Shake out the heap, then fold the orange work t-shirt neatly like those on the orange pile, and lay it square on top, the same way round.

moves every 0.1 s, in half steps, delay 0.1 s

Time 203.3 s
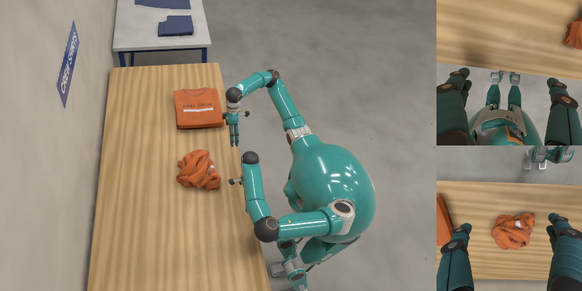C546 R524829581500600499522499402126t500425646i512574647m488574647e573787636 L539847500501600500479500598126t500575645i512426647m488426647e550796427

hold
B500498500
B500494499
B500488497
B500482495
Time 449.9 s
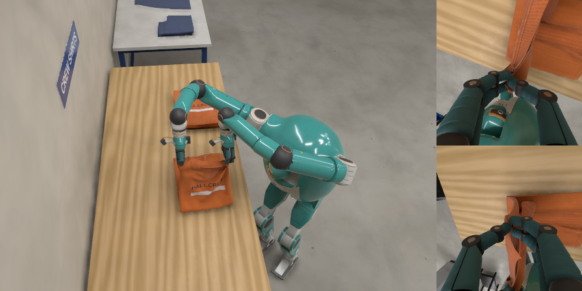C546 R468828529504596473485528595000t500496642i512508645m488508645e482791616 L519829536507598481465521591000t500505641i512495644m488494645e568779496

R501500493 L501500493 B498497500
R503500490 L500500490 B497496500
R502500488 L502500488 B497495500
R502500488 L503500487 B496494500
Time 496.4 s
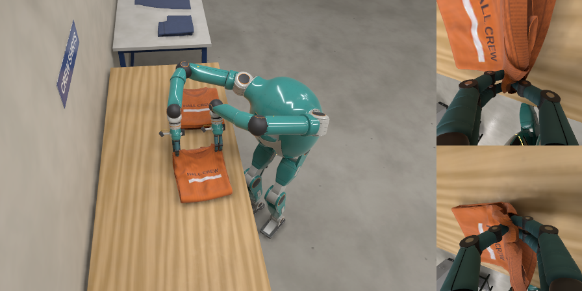C546 R458869582506593465485535592001t500492642i512510645m488510645e462806677 L509870594506594465485535592003t500510642i512488645m488490644e552796560

R505474478 L505474478
R504470475 L504470475
R505472474 L505470474
R504470472 L507470472
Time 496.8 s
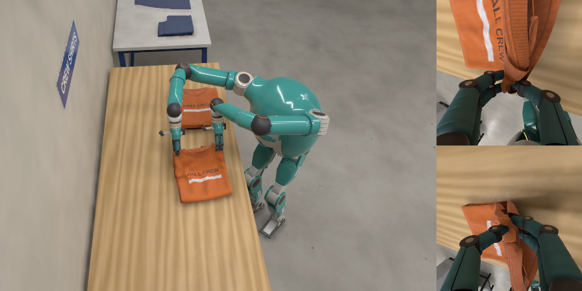C546 R459862576506594465485535592001t500492642i512510645m488510645e461805671 L510863588506594465485535592003t500510642i512488645m488490644e555791554

R505470471 L505470471498500499500
R505468471 L504470472
R504470472 L505470474
R504470472 L505470474
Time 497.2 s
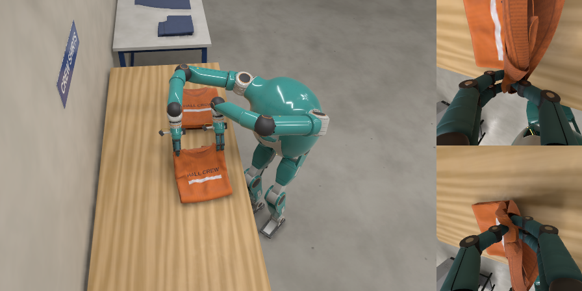C546 R460856570506594465485535592001t500492642i512510645m488510645e461803665 L511857582507593465485536592003t500510642i512488645m488490644e559787550

R507470472 L505470474
R507470472 L504470472
R504470472 L504470472
R504470472e505486471 L505468471
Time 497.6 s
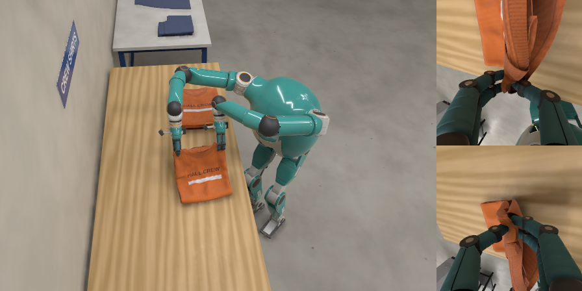C546 R461850565506594465484535592001t500492642i512510645m488510645e462802661 L512851577506593465485536592003t500510642i512488645m488490644e561785547

R504468472e507482472 L507468472
R505468471 L507470472
R505470471 L505470474
R505470471 L504470472
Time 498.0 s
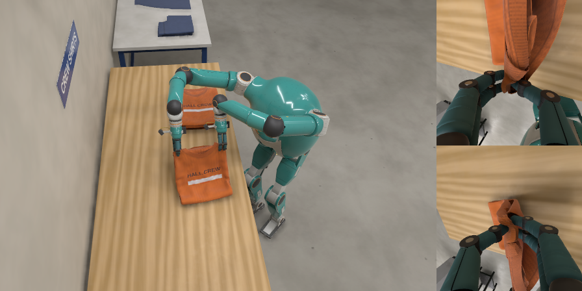C546 R462843559506594465484535592001t500492642i512510645m488510645e463799654 L513844571507593465485536592003t500510642i512488645m488490644e565782543

R504470472 L505468471
R504468472 L505468471
R505468471 L505468471
R505468471 L507470472
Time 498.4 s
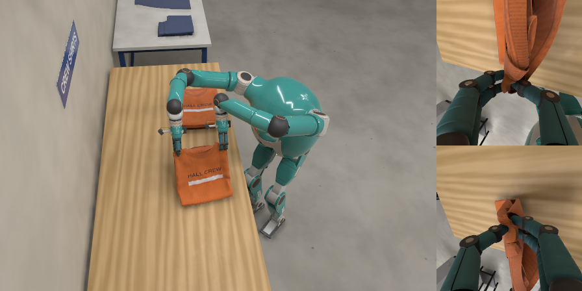C546 R463837553506594465484535592001t500492642i512510645m488510645e465797647 L514838565507593465485536592003t500510642i512488645m488490644e569779540

R505470471499502502500 L507470472e522470497
R505468471 L504468472e526462503
R505468474 L504466472e524472499
R503470477 L506470477
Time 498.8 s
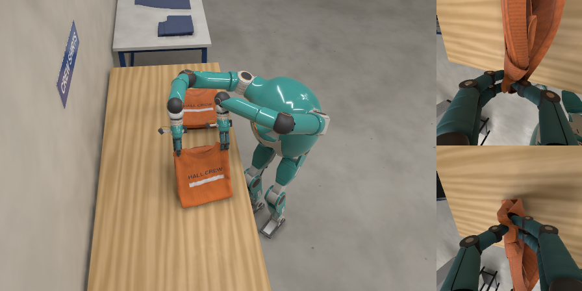C546 R464830546506593465485536592001t500492642i512510645m488510645e467794640 L515831559506593465485536592003t500510642i512488645m488490644e574773539

R503468480 L503468480
R503466480 L504468482
R504468482 L504468482
R505468481 L505468481
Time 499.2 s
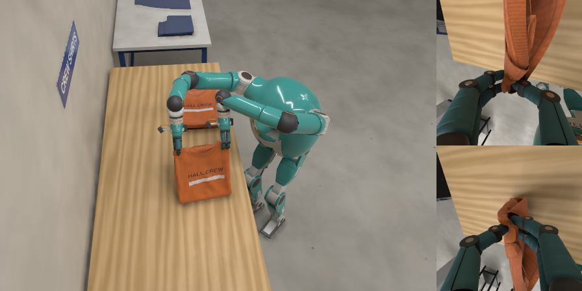C546 R464823542506593465485535592001t500492642i512510645m488510645e471791634 L516824554506593465485536592003t500510642i512488645m488490644e577771538

R502468481 L505468481
R502468481 L504468482
R504466482 L504466482
R507464488 L507464488
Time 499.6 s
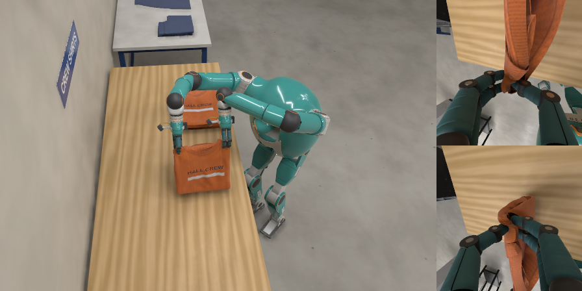C546 R465816538506594465485535592001t500492642i512510645m488510645e475788628 L516817550507593465485536592003t500510642i512488645m488490644e579769538

R509462492 L509464492e518474509
R511462493 L509462495e519464518
R512460494 L511460496
R512462494 L512462494
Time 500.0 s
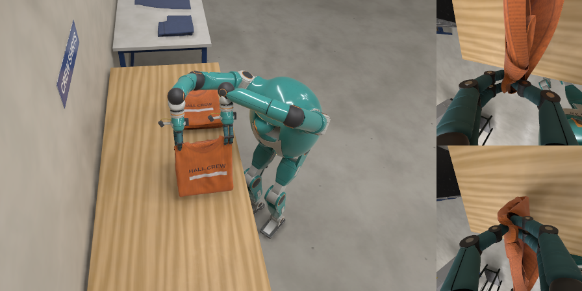C546 R467807536506593465485536592001t500492642i512510645m488510645e480783623 L518808548506593465485536592003t500510642i512488645m488490644e583762540

R511462493 L512462494
R511464496 L512462497
R513464500 L514464498
R514464501 L516466500
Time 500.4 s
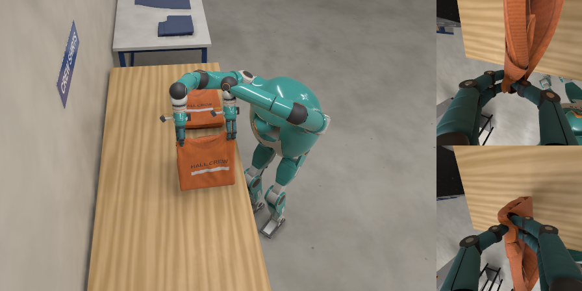C546 R469800535506594465485535592001t500492642i512510645m488510645e484779620 L521801547507593465485536592003t500510642i512488645m488490644e585760541

R516466500 L514468501
R510480500 L510480500
L503492500
hold
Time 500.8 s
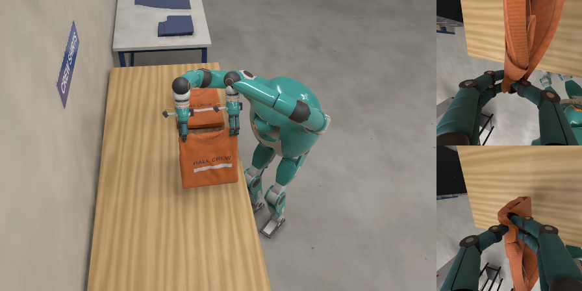C546 R472795535505594465484535592001t500492642i512510645m488510645e488776618 L523796547506593465485536592003t500510642i512488645m488490644e587758541

L499500502
hold
hold
hold
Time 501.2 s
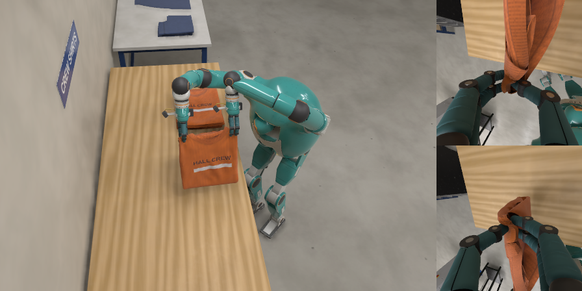C546 R472795535505594465485535592001t500492642i512510645m488510645e488776618 L523796547507593465485536592003t500510642i512488645m488490644e587758541

hold
hold
L502498501
hold
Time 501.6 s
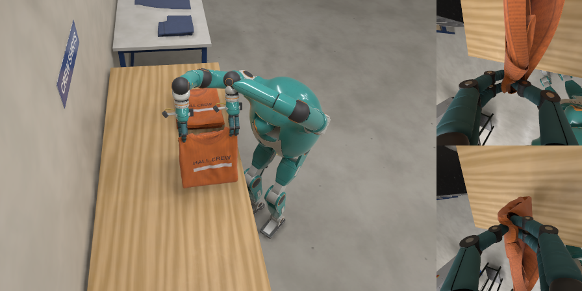C546 R472795535505594465485535592001t500492642i512510645m488510645e488776618 L523796547507593465485536592003t500510642i512488645m488490644e587758541

hold
L500500500
hold
hold
hold
